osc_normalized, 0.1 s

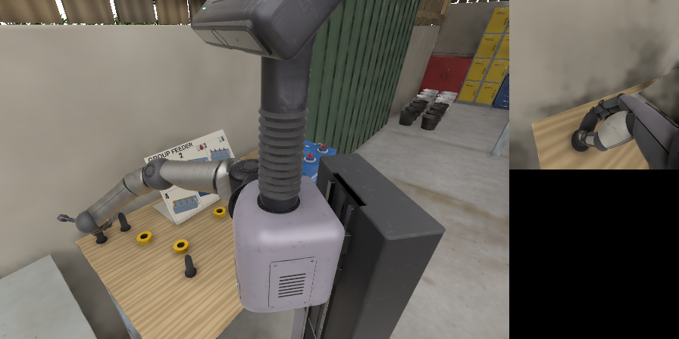R 614 -458 54, 48 -17 -86, -34 -94 0, 20, tips 13 22 105, 20 54 105, 5 55 105, -8 34 54. Base. Camera 138 310 713, -13 -85 -50, -99 15 0

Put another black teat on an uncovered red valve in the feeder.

[-0.003, 0.001, 0.090, 0.001, 0.001, -0.007, 0.89, 0.000, 0.000, 0.000, 0.000, 0.000, 0.000, 0.000, 0.000, 0.000, 0.000, 0.000, 0.000, 0.000, 0.000, 0.000]
